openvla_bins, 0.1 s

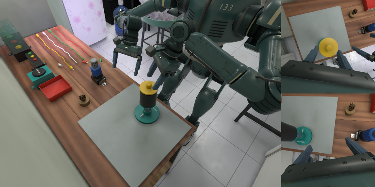R -76 -118 774, -22 88 43, -89 -36 29, 110. L 48 -51 614, -38 65 66, -27 -75 60, 60. Base. Camera 683, 1 -64 -77

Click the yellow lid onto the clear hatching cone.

128 128 128 128 128 128 255 139 122 122 128 128 128 233 128 128 128
